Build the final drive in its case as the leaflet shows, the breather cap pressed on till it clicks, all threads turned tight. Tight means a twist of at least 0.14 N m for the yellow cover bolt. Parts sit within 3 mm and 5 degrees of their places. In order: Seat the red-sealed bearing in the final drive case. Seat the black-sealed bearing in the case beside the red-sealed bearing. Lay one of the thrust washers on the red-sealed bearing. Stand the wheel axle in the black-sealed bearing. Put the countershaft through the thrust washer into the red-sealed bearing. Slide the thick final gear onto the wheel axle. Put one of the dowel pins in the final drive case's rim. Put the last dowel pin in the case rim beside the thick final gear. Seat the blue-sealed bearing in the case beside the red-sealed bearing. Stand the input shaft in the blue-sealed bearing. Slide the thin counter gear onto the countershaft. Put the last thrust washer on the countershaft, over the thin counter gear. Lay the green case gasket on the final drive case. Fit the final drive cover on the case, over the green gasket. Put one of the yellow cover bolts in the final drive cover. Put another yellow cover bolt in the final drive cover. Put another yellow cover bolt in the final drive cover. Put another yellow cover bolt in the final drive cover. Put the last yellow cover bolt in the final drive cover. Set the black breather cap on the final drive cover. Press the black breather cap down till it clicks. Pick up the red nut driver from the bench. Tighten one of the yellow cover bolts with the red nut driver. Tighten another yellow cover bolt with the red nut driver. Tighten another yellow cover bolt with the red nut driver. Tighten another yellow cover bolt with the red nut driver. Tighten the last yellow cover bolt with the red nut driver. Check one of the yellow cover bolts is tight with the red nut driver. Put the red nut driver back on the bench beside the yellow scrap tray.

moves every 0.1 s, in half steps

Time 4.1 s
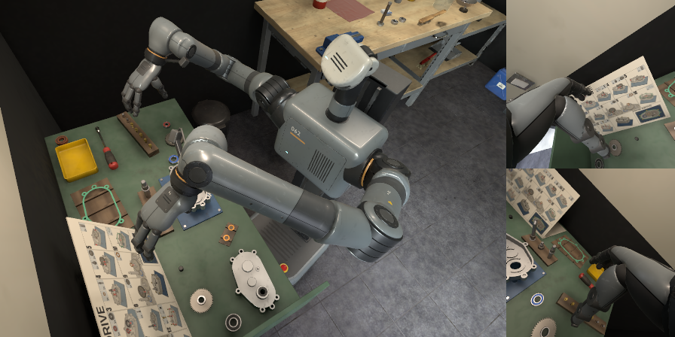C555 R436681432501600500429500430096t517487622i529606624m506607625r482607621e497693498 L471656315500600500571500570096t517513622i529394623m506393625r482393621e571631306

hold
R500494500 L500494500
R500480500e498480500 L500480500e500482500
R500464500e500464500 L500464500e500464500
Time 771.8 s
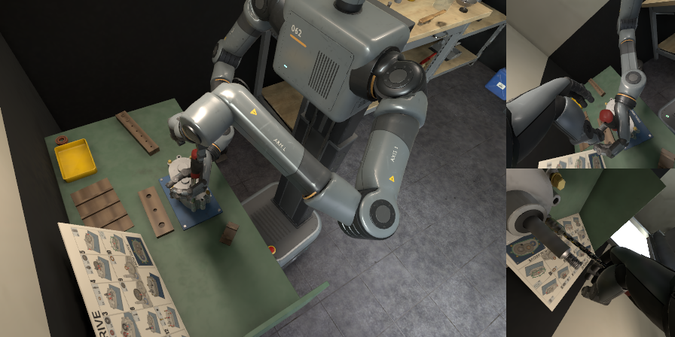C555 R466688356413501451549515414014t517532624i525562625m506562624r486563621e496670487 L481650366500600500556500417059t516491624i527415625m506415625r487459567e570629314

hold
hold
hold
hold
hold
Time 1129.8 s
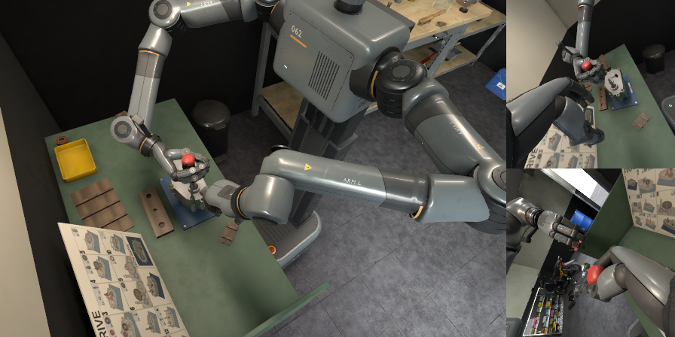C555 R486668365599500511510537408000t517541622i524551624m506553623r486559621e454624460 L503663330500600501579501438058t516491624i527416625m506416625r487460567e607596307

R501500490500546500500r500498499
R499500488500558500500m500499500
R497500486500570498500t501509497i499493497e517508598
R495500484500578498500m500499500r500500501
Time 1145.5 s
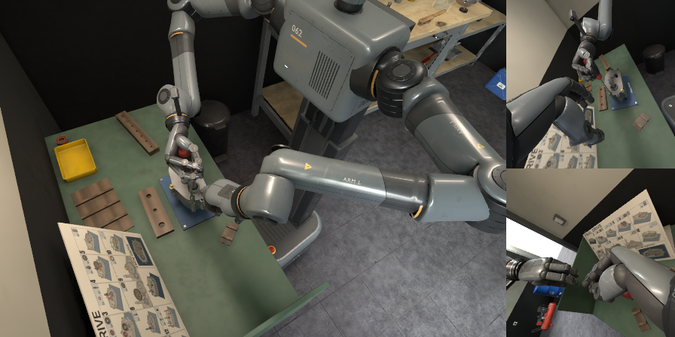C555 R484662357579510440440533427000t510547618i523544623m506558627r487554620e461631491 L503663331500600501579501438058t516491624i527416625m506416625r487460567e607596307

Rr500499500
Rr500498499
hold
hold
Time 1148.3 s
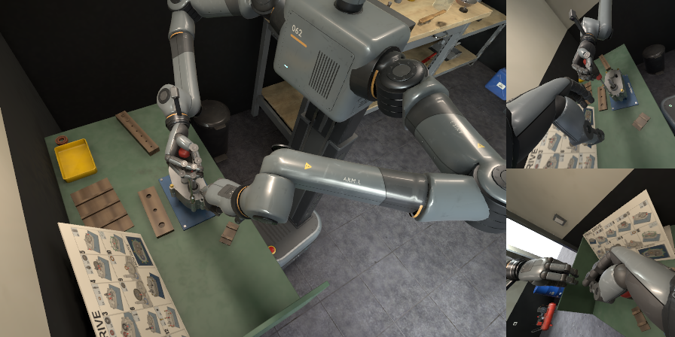C555 R484662357579510440440533427000t510549617i523546623m506557627r487553620e461630491 L503663331500600501578501438058t516491624i527416625m506416625r487460567e607596307

hold
Rt502500501m500493496
hold
Rt502501500
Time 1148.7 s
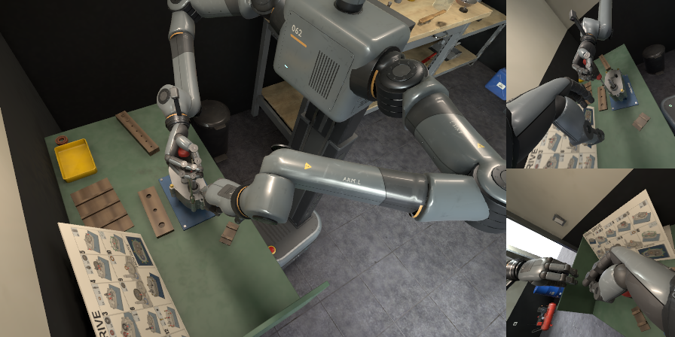C555 R484662357579509440440533427000t510548617i523547623m506557627r487553620e462631491 L503663331500600501578501438058t516491624i527416625m506416625r487460567e607596307

hold
hold
hold
hold
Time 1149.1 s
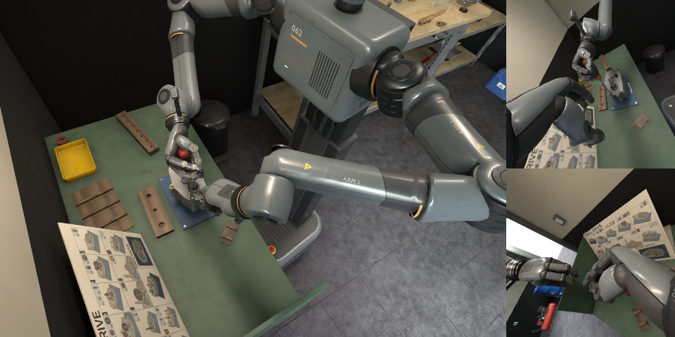C555 R484662357579509440440533427000t510548617i523546623m506557627r487553620e462631491 L503663331500600501579501438058t516491624i527416625m506416625r487460567e607596307

hold
hold
hold
hold
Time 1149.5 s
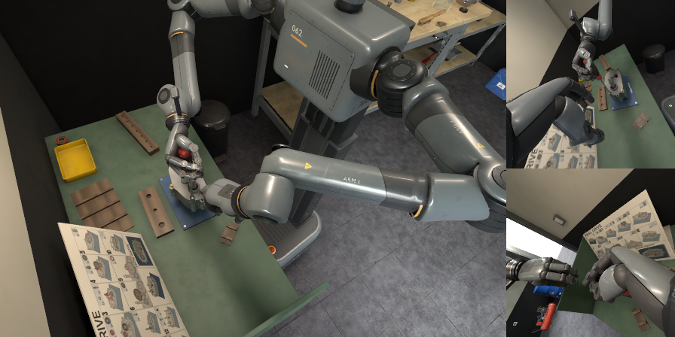C555 R484662357579510440440533427000t510548617i523546623m506557627r487553620e462631491 L503663331500600501578501438058t516491624i527416625m506416625r487460567e607596307

hold
hold
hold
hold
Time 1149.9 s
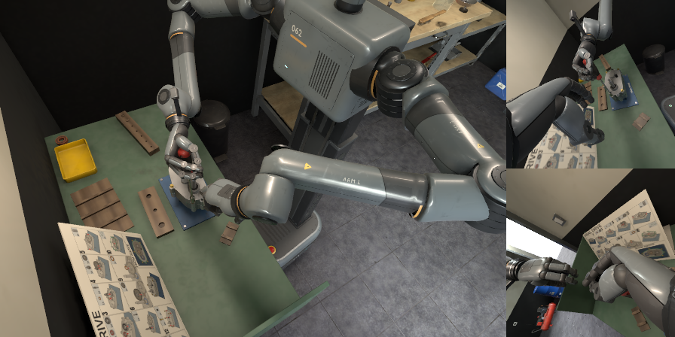C555 R484662357579509440440533427000t510548617i523546623m506557627r487553620e462631491 L503663331500600501578501438058t516491624i527416625m506416625r487460567e607596307

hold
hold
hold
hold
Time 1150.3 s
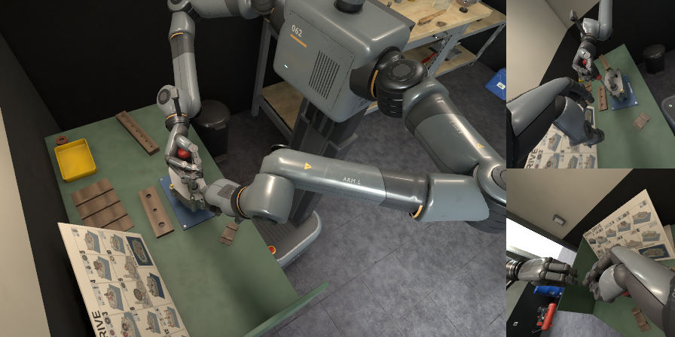C555 R484662357579509440440533427000t510549617i523546623m506557627r487553620e462631491 L503663331500600501578501438058t516491624i527416625m506416625r487460567e607596307

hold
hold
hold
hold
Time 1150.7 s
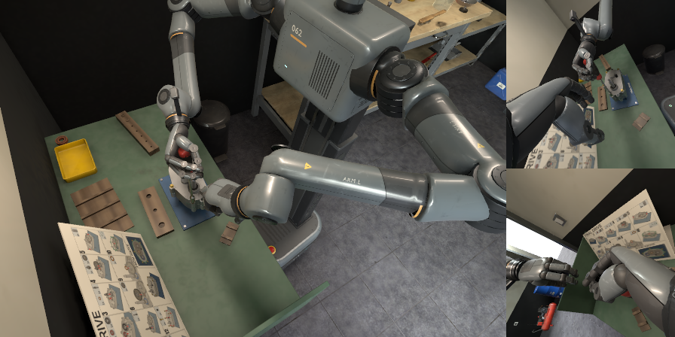C555 R484662357579509440440533427000t510548617i523546623m506557627r487553620e462631491 L503663331500600501578501438058t516491624i527416625m506416625r487460567e607596307

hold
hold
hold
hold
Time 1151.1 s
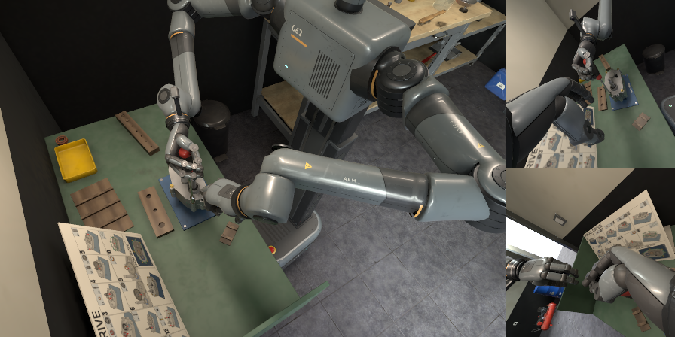C555 R484662357579509440440532427000t510548617i523546623m506557627r487553620e462631491 L503663331500600501578501438058t516491624i527416625m506416625r487460567e607596307

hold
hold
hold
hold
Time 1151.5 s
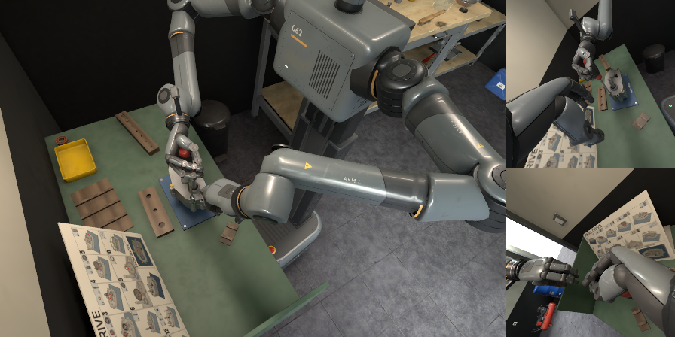C555 R484662357579510440440533427000t510549617i523546623m506557627r487553620e461630491 L503663331500600501578501438058t516491624i527416625m506416625r487460567e607596307

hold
R498504498496500498500
hold
hold
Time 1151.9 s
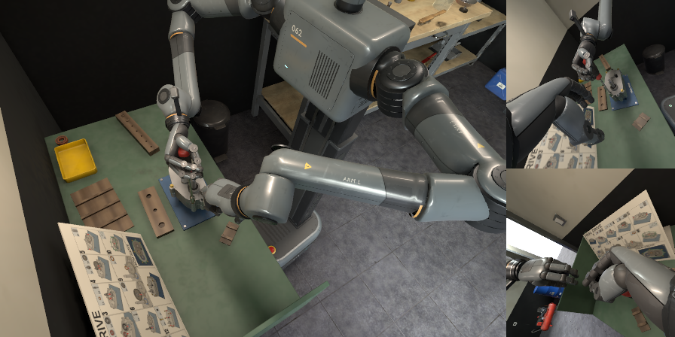C555 R484662357579509439440533427000t510549617i523546623m506557627r487553620e462631491 L503663331500600501578501438058t516491624i527416625m506416625r487460567e607596307

R500504500
hold
hold
hold
